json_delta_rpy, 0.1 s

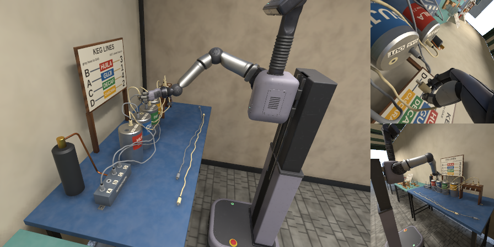R 700 -60 303, 96 -20 -18, 21 98 3, 8, tips 12 28 105, 20 50 106, 5 47 105, -8 36 47. Base. Camera 286 931 726, 14 -87 -48, -98 -18 5

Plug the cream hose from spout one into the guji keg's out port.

{"arm": {"position": {"x": -1.0, "y": -0.1, "z": -12.4}, "rotation": {"roll": 0.2, "pitch": -2.6, "yaw": -0.1}, "grip": 0.00}}
